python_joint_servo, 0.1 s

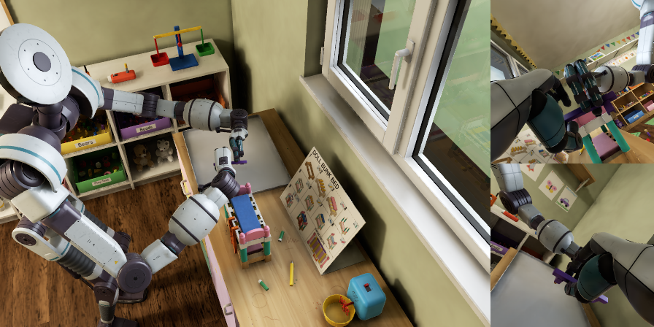R joints 55 14 -44 95 90 -58 -57, 607 219 218, -1 60 -80, -10 79 60, 6, tips 21 41 153, 33 68 155, 9 68 154. L joints 43 45 -25 83 144 -70 -92, 661 219 216, 10 -84 -54, -8 53 -84, 21, tips 24 -30 133, 25 -87 136, 9 -55 93. Torso joints 495. Base. Camera 843 -1106 1564, -8 70 -71, 100 6 -5
right.servo_j([0.965, 0.251, -0.776, 1.662, 1.577, -1.009, -0.998])
right.gripper.move(0.006)
right.move_thumb(0.021, 0.041, 0.153)
right.move_index(0.033, 0.068, 0.155)
right.move_middle(0.009, 0.068, 0.154)
left.servo_j([0.745, 0.781, -0.435, 1.454, 2.507, -1.226, -1.609])
left.gripper.move(0.021)
left.move_thumb(0.024, -0.030, 0.133)
left.move_index(0.025, -0.087, 0.136)
left.move_middle(0.009, -0.055, 0.093)
torso.move(0.495)
base.move(0.000, 0.000, 0.000)

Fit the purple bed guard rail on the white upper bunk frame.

right.gripper.move(0.000)
right.move_thumb(0.023, 0.064, 0.145)
right.move_index(0.031, 0.056, 0.150)
right.move_middle(0.008, 0.058, 0.149)
left.servo_j([0.740, 0.804, -0.412, 1.456, 2.522, -1.248, -1.597])
left.move_thumb(0.024, -0.029, 0.133)
left.move_middle(0.009, -0.055, 0.092)
